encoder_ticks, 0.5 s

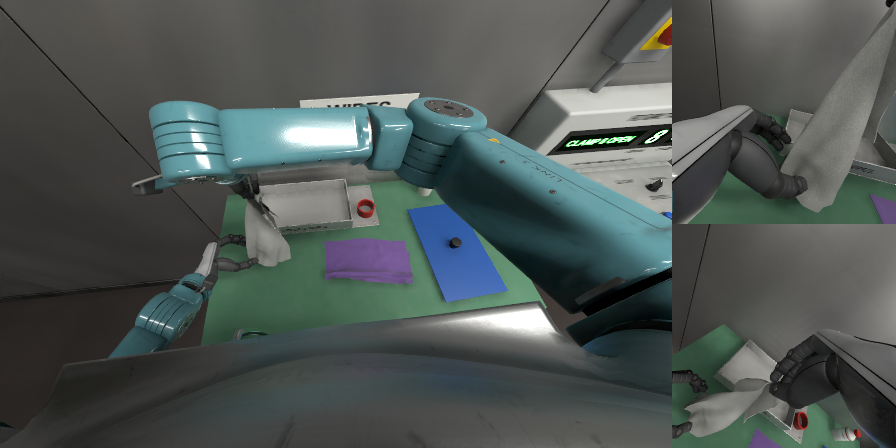R joints 81 -9 -83 93 41 -104 93, 405 126 318, 1 0 -100, 100 -1 1, 0, tips 16 39 123, 24 53 125, 6 52 125. L joints -23 33 -14 121 4 -28 84, 370 192 126, 38 -68 -63, -88 -48 -1, 50, tips 15 -14 124, 24 -79 125, 6 -80 125. Torso joints 465. Base. Head -7 58. Camera 94 -8 667, 52 -6 -85, -12 -99 0
2968,1944,1105,3103,2519,865,3106,0,16,39,123,24,53,125,6,52,125,1788,2418,1890,3420,2095,1733,3008,50,15,-14,124,24,-79,125,6,-80,125,465,0,0,2048,1969,2712

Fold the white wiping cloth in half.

2968,1944,1105,3103,2518,865,3106,0,16,47,121,23,49,123,6,49,123,1799,2382,1884,3412,2077,1722,3005,50,15,-14,124,24,-79,125,6,-80,125,465,0,0,2048,1971,2711
